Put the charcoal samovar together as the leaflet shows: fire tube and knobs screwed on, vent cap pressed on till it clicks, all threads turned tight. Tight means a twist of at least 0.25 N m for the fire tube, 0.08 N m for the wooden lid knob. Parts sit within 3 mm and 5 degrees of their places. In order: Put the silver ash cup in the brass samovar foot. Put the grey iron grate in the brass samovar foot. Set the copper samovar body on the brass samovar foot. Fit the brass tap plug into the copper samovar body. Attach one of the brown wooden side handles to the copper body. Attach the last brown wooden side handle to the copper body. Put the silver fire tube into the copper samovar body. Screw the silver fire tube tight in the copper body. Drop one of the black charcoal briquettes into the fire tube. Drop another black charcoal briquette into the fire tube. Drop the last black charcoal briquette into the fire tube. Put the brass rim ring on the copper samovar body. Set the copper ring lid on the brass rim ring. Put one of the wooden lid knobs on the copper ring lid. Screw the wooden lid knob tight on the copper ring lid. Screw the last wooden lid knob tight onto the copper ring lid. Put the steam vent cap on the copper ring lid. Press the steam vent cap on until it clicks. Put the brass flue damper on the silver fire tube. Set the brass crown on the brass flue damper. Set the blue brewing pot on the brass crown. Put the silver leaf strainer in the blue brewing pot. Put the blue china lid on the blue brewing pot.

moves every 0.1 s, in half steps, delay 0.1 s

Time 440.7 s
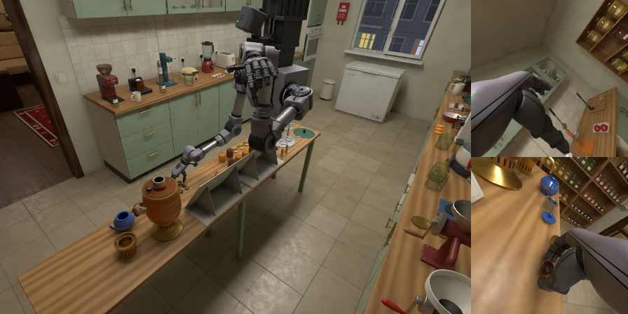C534 R414771578500600500418500442036t515521624i523572626m505572625r489540566l473537559e501691622 L513561423516569430511570571096t515512623i526395624m505394625r484394622l460398603e528623467

R500500502500502500500t500504500i499494500m500495500
R500500500t500504500i499494500m500495500
R500500500500500500500t500504500i499494500m500495500
Rt500505500i499494500m500495500
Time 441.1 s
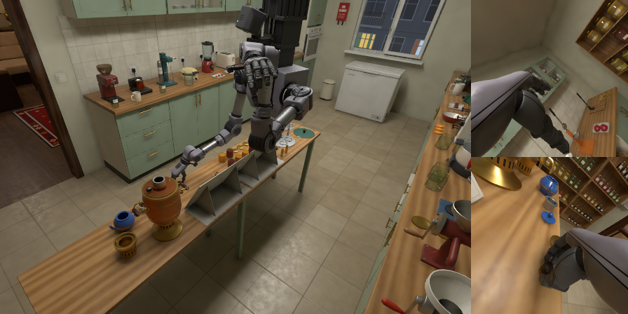C534 R414771578500600500418500443025t515526625i522565626m505566625r489540566l473537559e501691622 L513561423516569430511570571096t515512623i526395624m505394625r484394622l460398603e528623467

R500500500t500505500i499494500m500495500
Rt499500500i500499500m500495500
Rt500504499i500497499m500499500
Rt501509498i500495499m500498499r500500499l500500499
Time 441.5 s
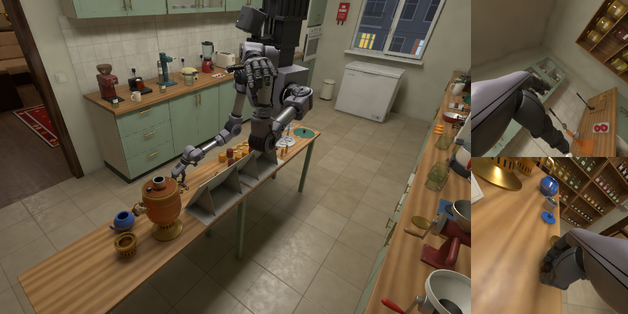C534 R414771578500600500418500442021t515526625i522562626m505562626r489540566l473537559e501691622 L513561423516569430511570571096t515512623i526395624m505394625r484394622l460398603e528623467

Rt501511497i500494498m500498498r500500497l500500497
R500498500
R500492500t501511497i499494498m500496498r500500497
R500482500t501510498r500500497l500500498
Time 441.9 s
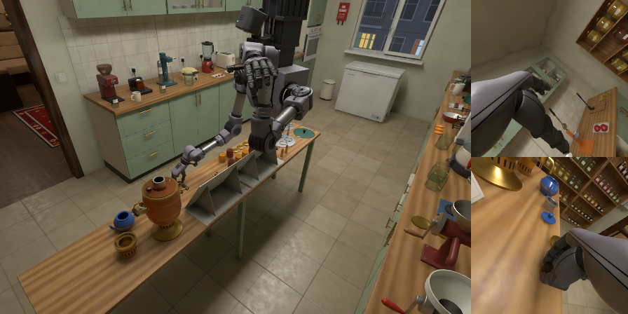C534 R414771578500600500418500442019t515528624i522562626m505563625r489540563l473537556e501691622 L513561423516569430511570571096t515512623i526395624m505394625r484394622l460398603e528623467

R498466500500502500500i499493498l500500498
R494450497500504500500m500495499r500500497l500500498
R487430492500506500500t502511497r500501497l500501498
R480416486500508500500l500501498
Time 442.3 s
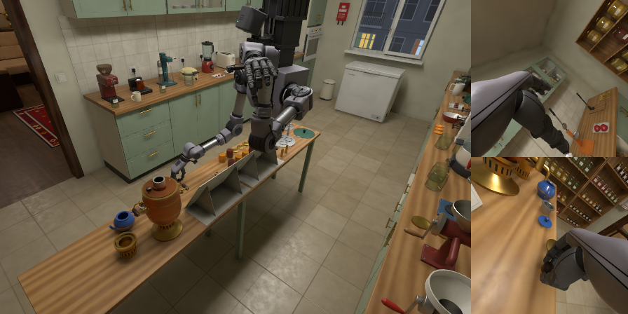C534 R414762577500600500417500444019t515528625i522561626m505562625r489540560l473537554e504691624 L513561423516569430511569571096t515512623i526395624m505394625r484394622l460398603e528623467

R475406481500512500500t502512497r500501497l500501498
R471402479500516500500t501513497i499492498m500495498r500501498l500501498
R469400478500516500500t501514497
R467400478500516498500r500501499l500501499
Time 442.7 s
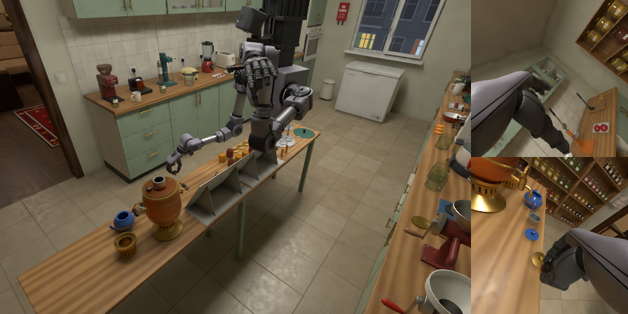C534 R409744574499600499413499451019t515528625i522561626m505562625r488541557l473539552e502691621 L514561423516569430511570571096t515512623i526395624m505394625r484394622l460398603e528623467

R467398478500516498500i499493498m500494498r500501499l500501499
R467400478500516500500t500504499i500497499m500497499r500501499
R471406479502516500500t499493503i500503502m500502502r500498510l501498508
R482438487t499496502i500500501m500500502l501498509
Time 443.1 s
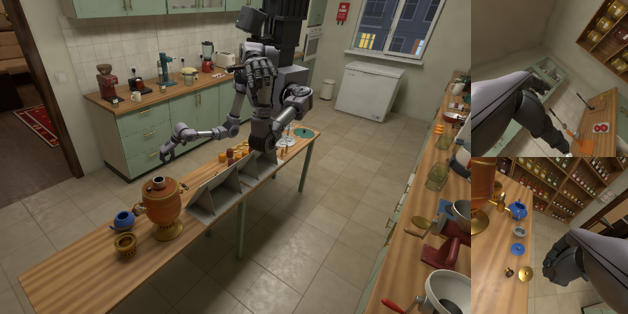C534 R401720569500600499407499464000t516541622i521553624m505556623r488543556l472540551e494688611 L513561423516569430511570571096t515512623i526395624m505394625r484394622l460398603e528623467

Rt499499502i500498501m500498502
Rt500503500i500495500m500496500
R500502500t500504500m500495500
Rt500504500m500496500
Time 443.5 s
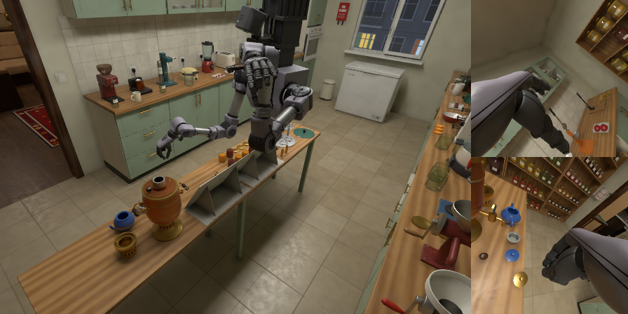C534 R400714567500600500406500466000t515539624i521552626m505554625r489540566l473538560e493687610 L514561424516569430511569571096t515512623i526395624m505394625r484394622l460398603e528623467

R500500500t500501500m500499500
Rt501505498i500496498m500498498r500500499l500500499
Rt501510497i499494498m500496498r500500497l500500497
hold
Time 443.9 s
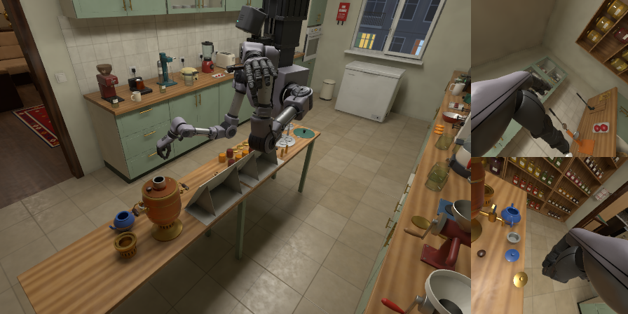C534 R400714567500600500406500466000t515541624i521551625m505551624r489540565l473538559e493687610 L513561423516569430511570571096t515512623i526395624m505394625r484394622l460398603e528623467

Rt501504499i500497499m500499500r500500497 B502502500
Rt501503499r500500497l500500498 B508508500
Rl500500498 B519517500
Rr500501498l500501498 B530527500
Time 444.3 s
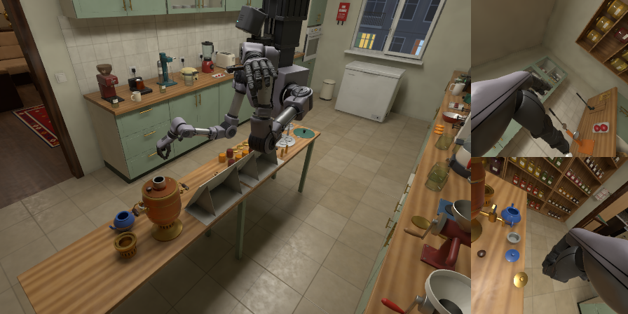C534 R399715565500600500406500466000t515541624i521551625m505550625r489540561l473538556e492687605 L513562421516569430511569571096t515512623i526395624m505394625r484394622l460398603e527623462

B538534500
B541537500
B542538500
Ri500497499 B538536500
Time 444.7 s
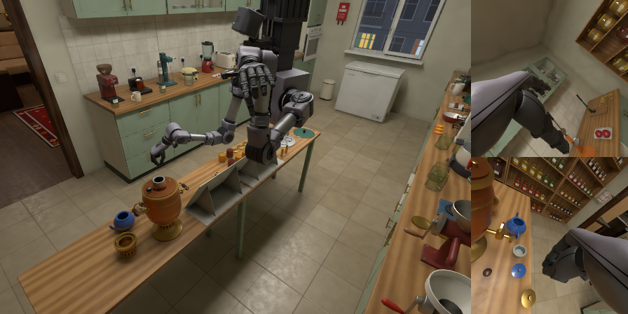C534 R394714542500600500406500466000t515541624i521551625m505550625r488541560l473539554e486687582 L508561399516569430511570571096t515512623i526395624m505394625r484394622l460398603e522623439

B533531500
B523521500
Rt500503499 B512511500
Ri500497499
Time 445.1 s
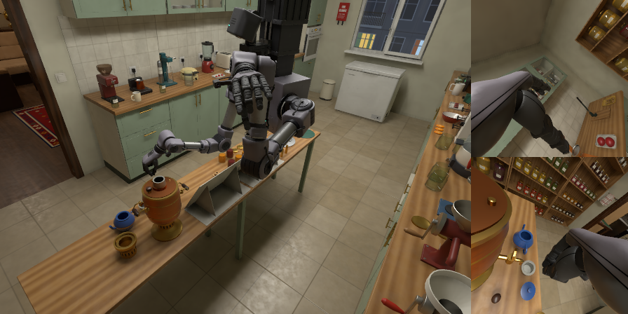C534 R390714525500600500406500466000t515541624i521552626m505550625r488541560l473539554e483687567 L504561381516569430511570571096t515512623i526395624m505394625r484394622l460398603e519623424

hold
hold
hold
hold
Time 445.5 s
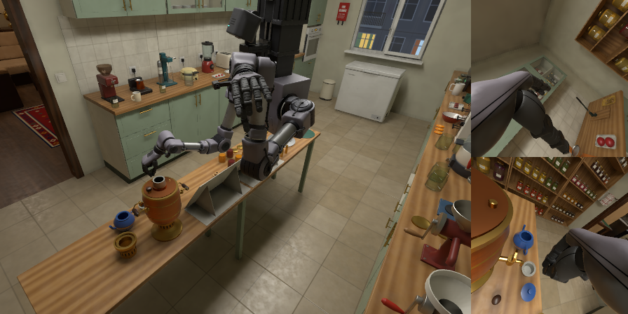C534 R391714525500600500406500466000t515541624i521551626m505550625r488541560l473539554e484687568 L504561381516569430511569571096t515512623i526395624m505394625r484394622l460398603e519623425

Rt501504499
hold
hold
R505508505500496500500t501501499i500499499m500502500r500500501l500500501
R510520510500492500500t500492500i501509501m500511501r500499503l500499502
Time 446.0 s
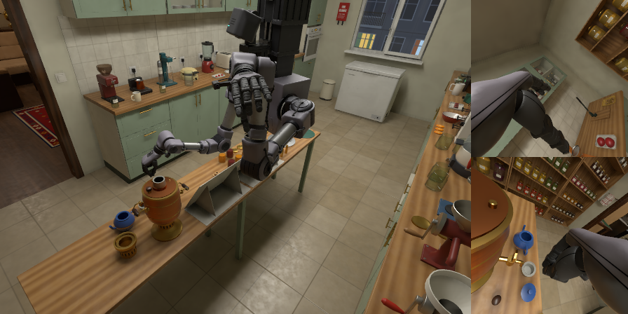C534 R391715525500600500406500465000t515541624i521552626m505551625r488541560l473539555e484688568 L504561381516569430511570571096t515512623i526395624m505394625r484394622l460398603e519623425

R519536518500484500500t500481500i502517501m500520501r500499505l500499504
R526548525500478500500t500478500i502519500m500522500r500499505l500499504
R533564532500472498500t500484500i502516499m500515500
R539574535500466498500
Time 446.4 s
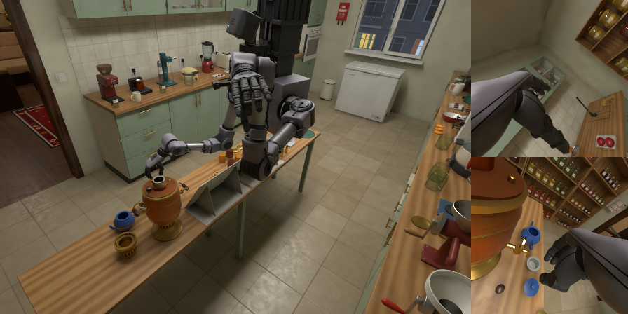C534 R396725530500600501413500450036t515521624i523571626m505573625r489540566l473538559e488690578 L504561381516569430511569571096t515512623i526395624m505394625r484394622l460398603e519623425

R538576537500464500500
R539578533500464500500
R533576518500466498500
R527572497498466500500
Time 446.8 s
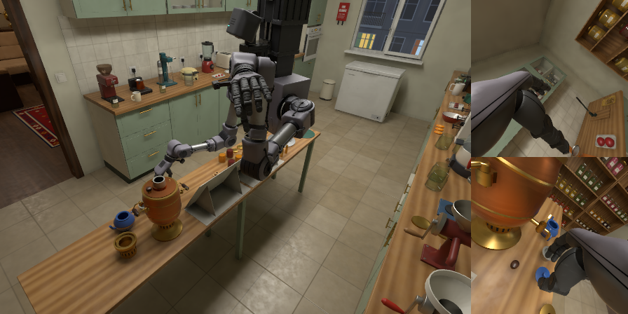C534 R404742537501600502429501429042t515518624i523575625m505575625r489540566l473538559e492690589 L504561381516569430511569571096t515512623i526395624m505394625r484394622l460398603e519623425

R517572472498466500500
R510568455498468500500
R506560444498470500500
R503548450498474502500
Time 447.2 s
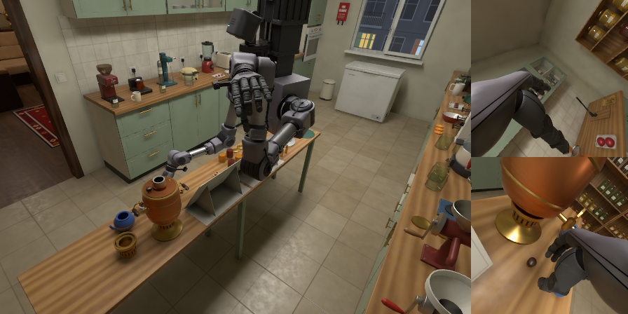C534 R407757528501600500449501414042t515518624i523575625m505575625r489540566l473538559e489690582 L504561381517569430511570571096t515512623i526395624m505394625r484394622l460398603e519623425

R502534464500482502500
R502522478500488500500
R502510488
hold
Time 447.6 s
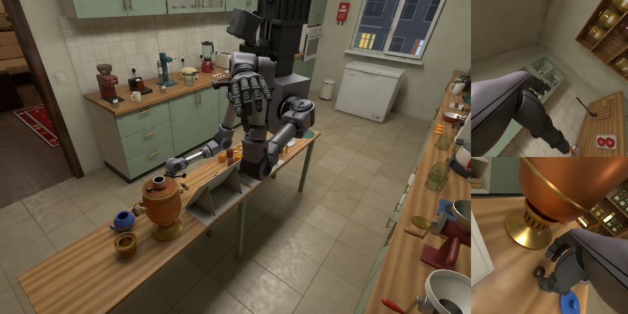C534 R408763522500600500458500409042t515518624i523575625m505575625r489540566l473538559e485689577 L504561381517569430511570571096t515512623i526395624m505394625r484394622l460398603e519623425

hold
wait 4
R500504502
R500510502
R498518500
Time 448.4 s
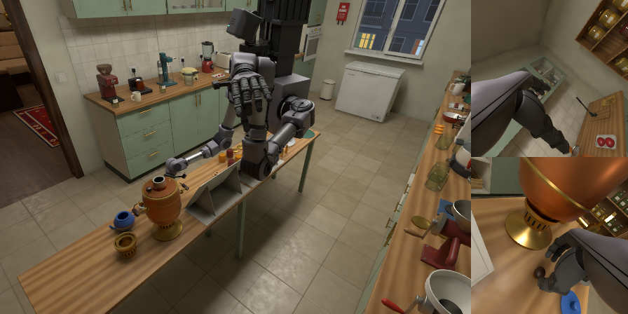C534 R408763523500600500458500409042t515518624i523575625m505575625r489540566l473538559e485689577 L504561381516569430511570571096t515512623i526395624m505394625r484394622l460398603e519623425

R498524500
R500528500
R500528502
R500520500
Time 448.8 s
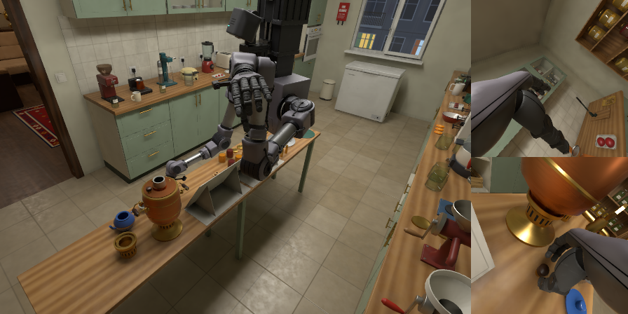C534 R407769523500600500458500409042t515518624i523575625m505575625r489540566l473538559e483688575 L504561381517569430511570571096t515512623i526395624m505394625r484394622l460398603e519623425

R500514500t500502500i500499500m500498500
Rt500506500i500496500m500495500
R500502500500498502500
Ri500496500m500495500
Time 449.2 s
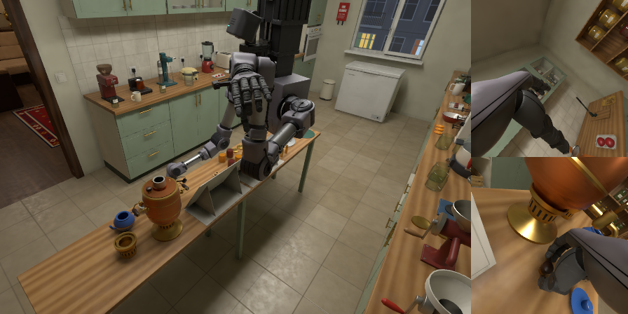C534 R407771523500600500458500409038t515520624i523574625m505573625r489540566l473538559e482688574 L504561381516569430511570571096t515512623i526395624m505394625r484394622l460398603e519623425

R500500502500500500500t500504500i500496500m500495500
Ri500496500m500495500
R500500500t500503500i500496500m500495500
Rt500504500i500496500m500495500
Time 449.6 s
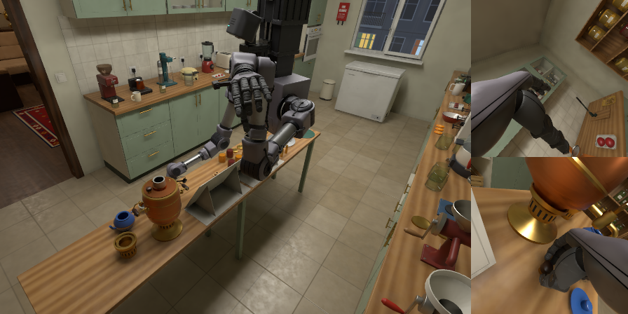C534 R407771523500600500458500409026t515526624i522568625m505566625r489540566l473538559e482688575 L504561381516569430511570571096t515512623i526395624m505394625r484394622l460398603e519623425

Rt500504500i500496500m500495500
Rt500504500i500496500m500495500
Rt500499500i500495500m500500499
Rt500503499i500499500m500498499
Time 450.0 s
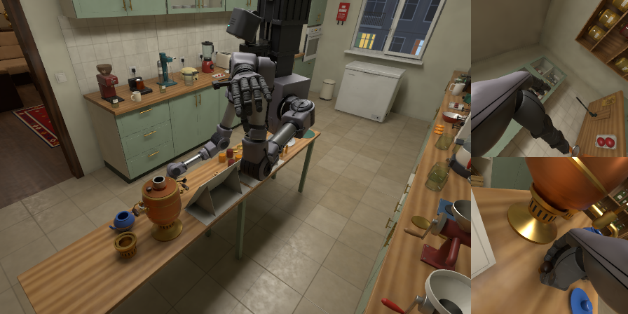C534 R407771523500600500458500409021t515528625i522564625m505562626r489540566l473538559e482688575 L504561381516569430511570571096t515512623i526395624m505394625r484394622l460398603e519623425

Rt501509498i500498499m500496498r500500498l500500499
Rt501513497i500497499m500495499r500500497l500500497
R500494500t501511497m500495498
R500484500500502500500i500495498m500494498r500500497
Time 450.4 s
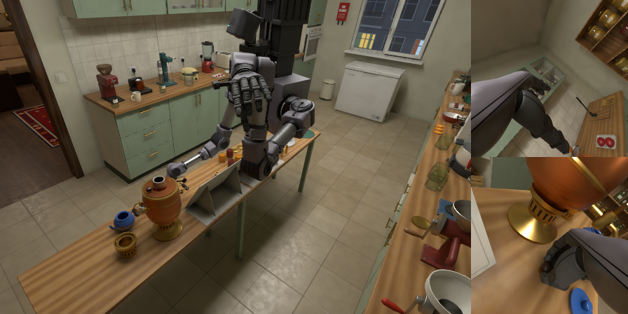C534 R407771523500600500458500409019t515529624i522564625m505562626r489540564l473538557e482688575 L504561381516569430511570571096t515512623i526395624m505394625r484394622l460398603e519623425

R497470504r500500497l500500498
R497458508500502500500l500500498
R489444516500508500500r500500497l500500498
R486432524500512500500i500496499l500501498
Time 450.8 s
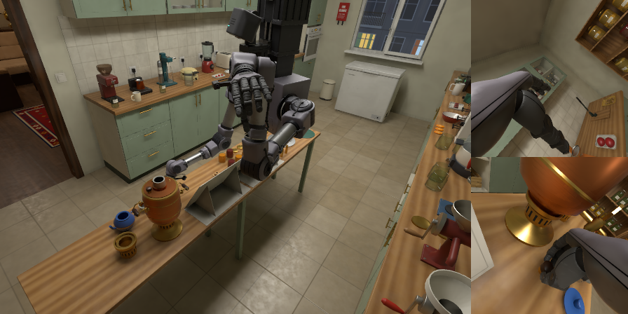C534 R407763524499600500457500410019t515529624i522564625m505562625r489540561l473538555e485689579 L504561381516569430511570571096t515512623i526395624m505394625r484394622l460398603e519623425

R478424531500516500500t501512497i500495499r500501497l500501498
R473420536500522498500t501513497i500494499m500493498l500501498
R470416535500526498500t501514496m500493497r500501498l500501498
R468412531500530500500i499493498m500492497r500501498
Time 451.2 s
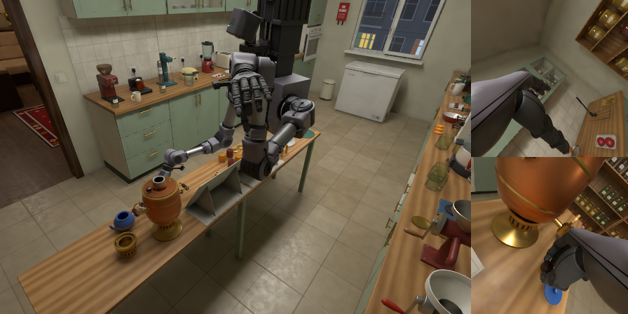C534 R402747531500600500444500417018t515529624i522564625m505562626r488541557l473539552e486689587 L504561381516569430511569571096t515512623i526395624m505394625r484394622l460398603e519623425

R470410523500532500500r500501499l500501499
R470408519500534500500r500502499l500501499
R469406517500534500500
R468408519500534498500
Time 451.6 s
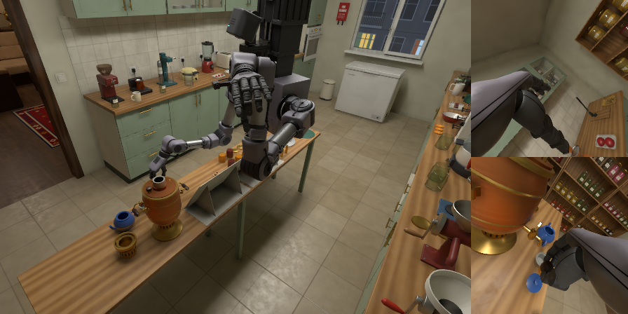C534 R396729536500600500427499431018t515529624i522563625m505561626r488542556l472540551e484689589 L504561381516569430511569571096t515512623i526395624m505394625r484394622l460398603e519623425

R468404519502534498500
R468404519502534500500
R469406517500534500500
R469410517500534500500
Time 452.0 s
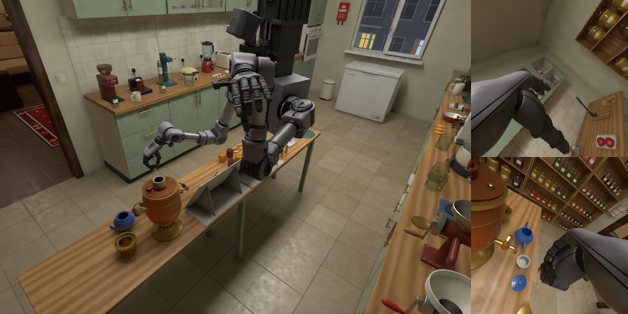C534 R388706540500600500411500455018t515529624i522563625m505561626r488543556l472540551e475686588 L504561381516569430511570571096t515512623i526395624m505394625r484394622l460398603e519623425

R471416515502530500500
R478430512502526500500
R484450509500518498500
R489470506500510498500
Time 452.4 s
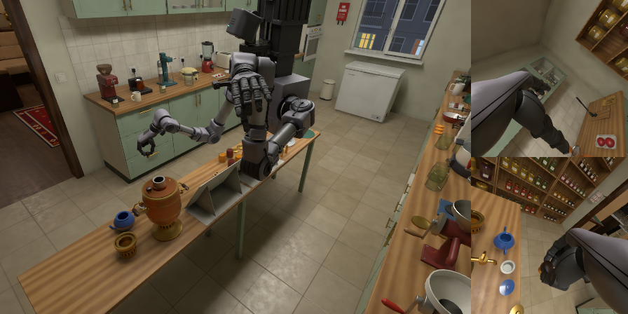C534 R383689544499600500403499476018t515529624i522563625m505561626r488543556l472540551e466682583 L504561381516569430511570571096t515512623i526395624m505394625r484394622l460398603e519623425

R495486503500506500500
R500496500
R500500498502500500500
R500500500
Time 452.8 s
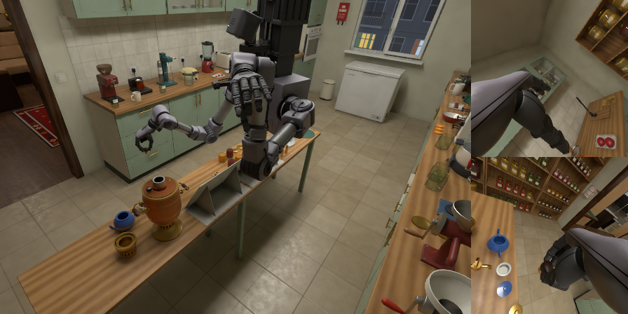C534 R382686544500600500402500480018t515529624i522563625m505561626r488543556l472540551e465682582 L504561381516569430511570571096t515512623i526395624m505394625r484394622l460398603e519623425

hold
hold
B498505500
B496515500
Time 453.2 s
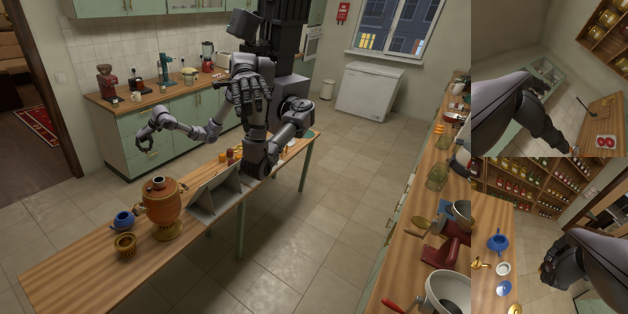C534 R382686544500600501402500479018t515529624i522563625m505561626r488543556l472540551e466682581 L504561381516569430511569571096t515512623i526395624m505394625r484394622l460398603e520623424

B493527500
B490538500
B488547500
B486554499
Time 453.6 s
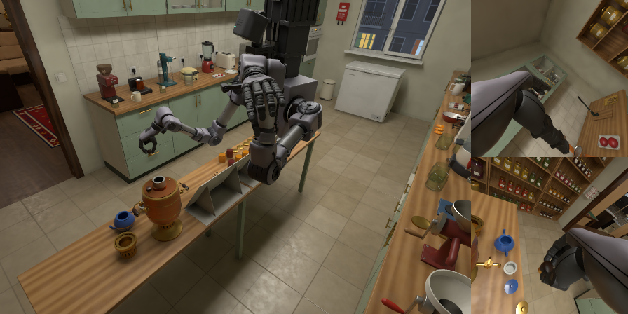C534 R392686536500600500402500479018t515529624i522563625m505561626r488543556l472540551e478682571 L515561373516569430511570571096t515512623i526395624m505394625r484394622l460398603e532623414

B485559499
B484561500
B484562500
B484563500
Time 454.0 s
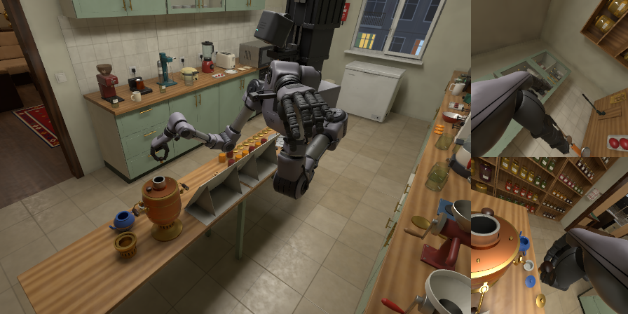C534 R410686521500600500402500479018t515529624i522563625m505561626r488543556l472540551e493682558 L532561358516569430511570571096t515512623i526395624m505394625r484394622l460398603e547623401

B484560500
B486554500
B488548499
B489541499
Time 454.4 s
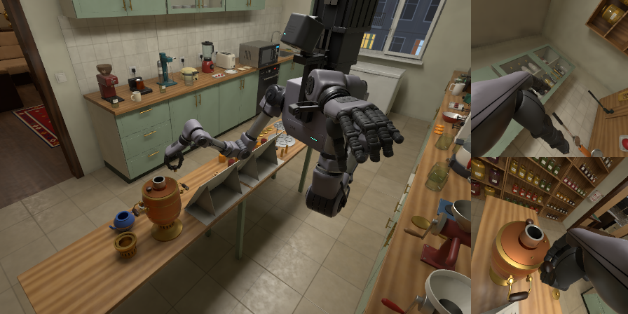C534 R431686503500600500402500479018t515529624i522563625m505561626r488543556l472540551e514682541 L553561340516569430511570571096t515512623i526395624m505394625r484394622l460398603e568623384

B492530500
B495520500
B498508500
hold
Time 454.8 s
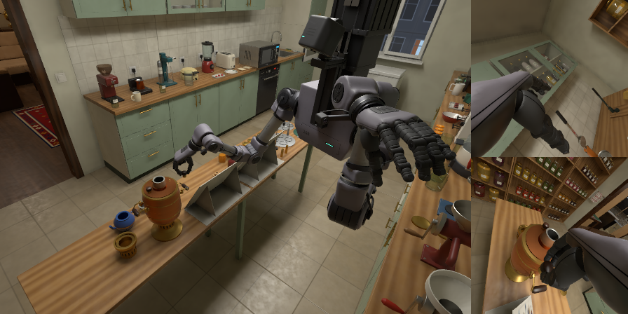C534 R442686493500600500402500480018t515529624i522563625m505561626r488543556l472540551e526682531 L564561330516569430512570571096t515512623i526395624m505394625r484394622l460398603e579623374

hold
hold
hold
hold
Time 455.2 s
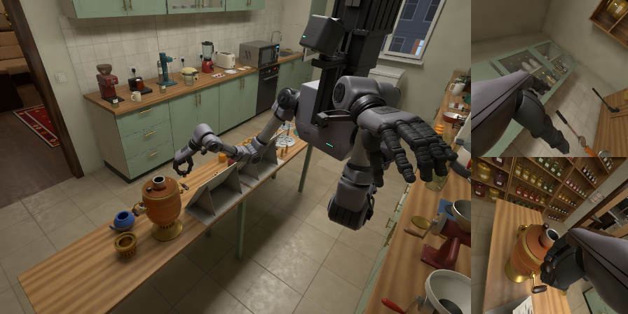C534 R442686494500600500402500480018t515529624i522563625m505561626r488543556l472540551e526682531 L564561331516569430512570571096t515512623i526395624m505394625r484394622l460398603e579623374

hold
R494500501500504500500
R486502502500508500500
R471502503500514500500
R459504505500522500500
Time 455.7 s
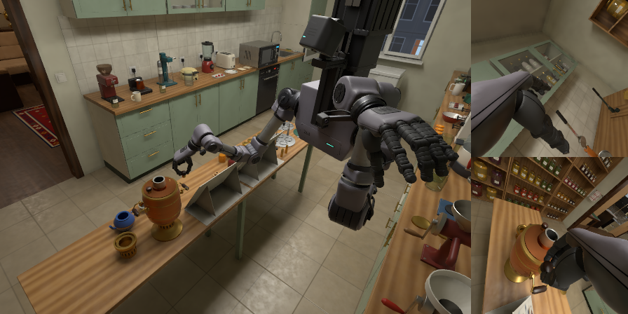C534 R441686494500600500402500483018t515529624i522563625m505561626r488543556l472540551e525681531 L564561330516569430512570571096t515512623i526395624m505394625r484394622l460398603e579623374

R446506507500528500500
R442506508500532502500
R446504507500528502500
R455504504500524502500
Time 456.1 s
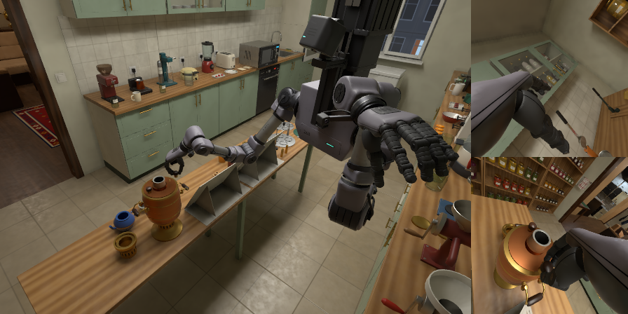C534 R430687496500600500400500502018t515529624i522563625m505561626r488543556l472540551e519677526 L564561330516569430512570571096t515512623i526395624m505394625r484394622l460398603e579623374

R467502502502518502500
R481502503502512500500
R492502501
hold
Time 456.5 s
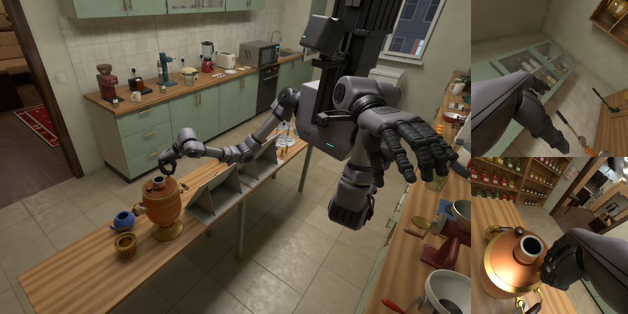C534 R422688496500600500401500517018t515529624i522563625m505561626r488543556l472540551e514674521 L564561330516569430512570571096t515512623i526395624m505394625r484394622l460398603e579623374

R500500500
hold
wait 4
R500502500
R502508500502500502500
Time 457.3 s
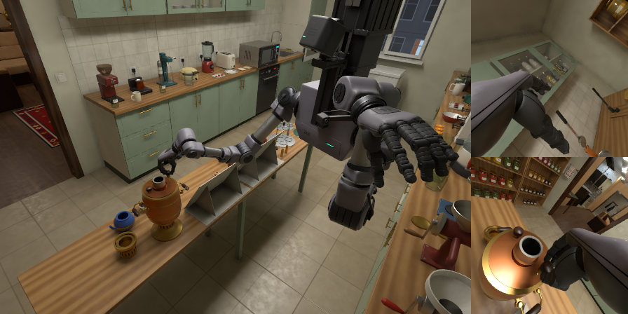C534 R422688496500600501401500517018t515529624i522563625m505561626r488543556l472540551e514674521 L564561330516569430512570571096t515512623i526395624m505394625r484394622l460398603e579623374

R502512498
R502512498504500501500
R502510500504500501500
R502510500504500503500
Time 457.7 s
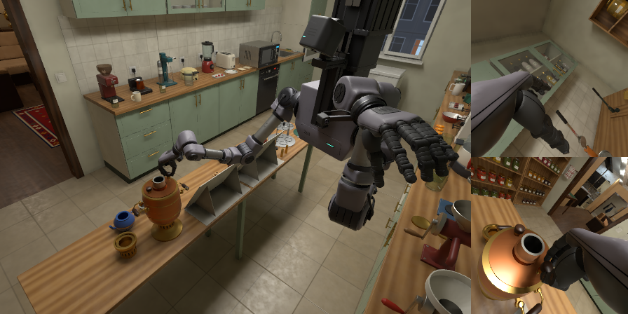C534 R422690496499600503401498517018t515529624i522563625m505561626r488543556l472540551e516674521 L564561330516569430512570571096t515512623i526395624m505394625r484394622l460398603e579623374

R502510498
R500510498
R500506500
R500504500
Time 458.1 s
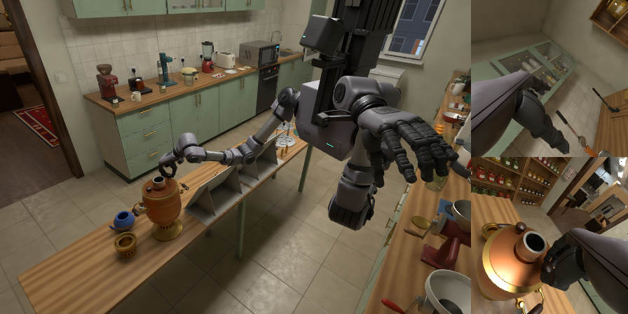C534 R422692496498600504401497517018t515529624i522563625m505561626r488543556l472540551e517675520 L564561330516569430512570571096t515512623i526395624m505394625r484394622l460398603e579623374

R500504500
R500504500
R500504500
R500506500
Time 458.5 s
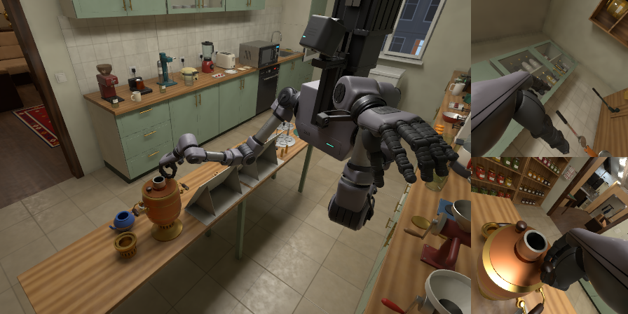C534 R422693496498600504401497517018t515529624i522563625m505561626r488543556l472540551e517676520 L564561330516569430512570571096t515512623i526395624m505394625r484394622l460398603e579623374

R500506500
R500504500
R500504500
R500504500
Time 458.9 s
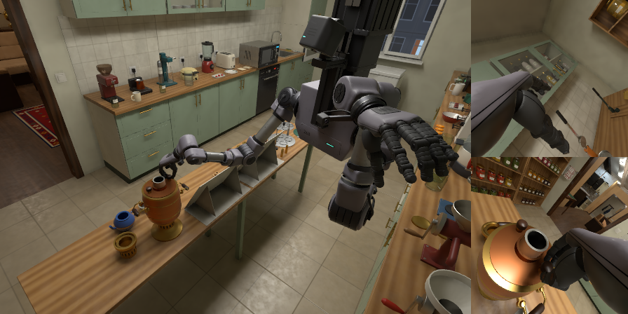C534 R422695496498600504401497517018t515529624i522563625m505561626r488543556l472540551e518676521 L564561330516569430512570571096t515512623i526395624m505394625r484394622l460398603e579623374

R500504500
R500500500
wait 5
R498500500500538500500
R498500502500578500500
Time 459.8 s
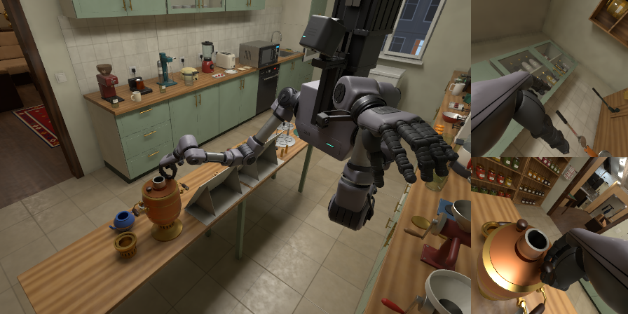C534 R422695497498600504402497520018t515529624i522563625m505561625r488543556l472540551e517675518 L564561331516569430512569571096t515512623i526395624m505394625r484394622l460398603e579623374

R498500498500592500500
R498500500502592500500
R500500500502594500500
R500500500500592500500
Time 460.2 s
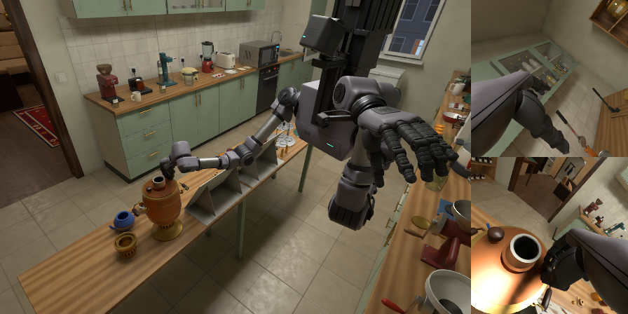C534 R422695497501600504437497578018t514529624i522563625m505561625r488543556l472540551e510664504 L564561330516569430512570571096t515512623i526395624m505394625r484394622l460398603e579623374

R498500500500586500500
R498500500500580498500t503513497
R500500500500556498500t502506499i500497500m500497499
Rt501500500i500501500m500499500
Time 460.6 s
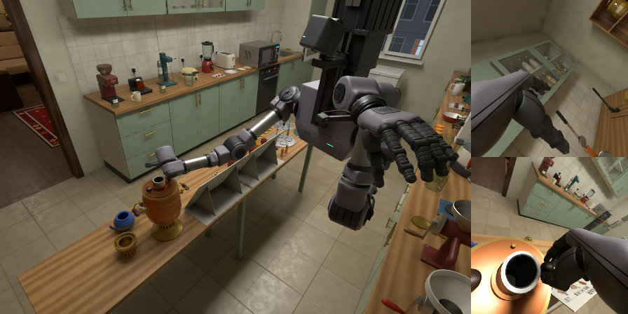C534 R422695497503600503488497599018t514529624i522563625m505561625r488543556l472540551e501649497 L564561330516569430512570571096t515512623i526395624m505394625r484394622l460398603e579623374

R502500498500504502500t500499500m500501500
R503502496495498505500
R501502494493474505500t500499500i500501500m500501500
R501502496495438503500i500501500m500501500
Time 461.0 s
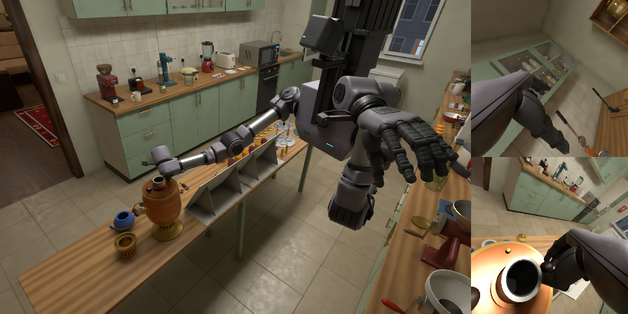C534 R422695496501600501495499600022t514528624i522565625m505563626r488543556l472540551e501651498 L564561330516569430512570571096t515512623i526395624m505394625r484394622l460398603e579623374

R502502498500416502500t500497500i500503500m500503500
R504500499500408500500i500503500m500503499
R502500498500408500500
R500500500500408502500t501501500m500500499r500499502l500499502
